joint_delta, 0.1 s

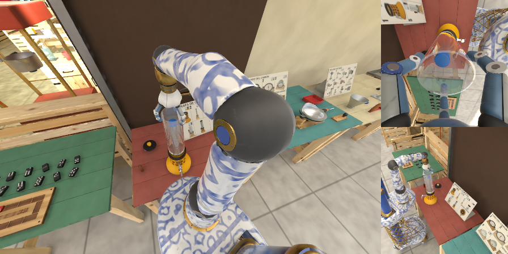R joints -27 -9 -36 107 -6 75 -140, 392 -83 476, 8 -2 -100, -67 74 -7, 93, tips 0 -52 147, 49 27 147, -48 26 147. Torso joints 571. Base. Camera 3 104 873, 54 -40 -74, -60 -80 0

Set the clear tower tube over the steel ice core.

R500499501499499501501485t500507500i476493498m524492497
